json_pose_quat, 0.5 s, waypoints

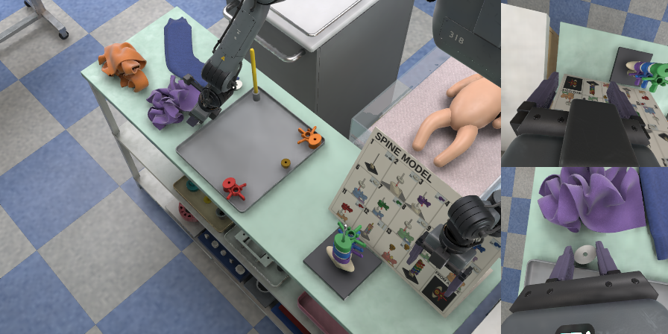R 413 -662 37, 16 -48 -86, -95 -31 0, 42. L 393 182 232, 29 0 -96, 0 -100 0, 94. Base. Camera 949 312 1504, -31 -42 -85, -73 68 -7
{"right": {"position": [0.413, -0.662, 0.037], "rotation": [0.152, 0.782, -0.566, 0.211], "gripper": 0.042}, "left": {"position": [0.393, 0.182, 0.232], "rotation": [0.000, 0.989, 0.000, 0.148], "gripper": 0.094}, "base": [0.000, 0.000, 0.000]}

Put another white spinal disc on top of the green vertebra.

{"right": {"position": [0.430, -0.505, 0.117], "rotation": [0.117, 0.853, -0.465, 0.207], "gripper": 0.021}}
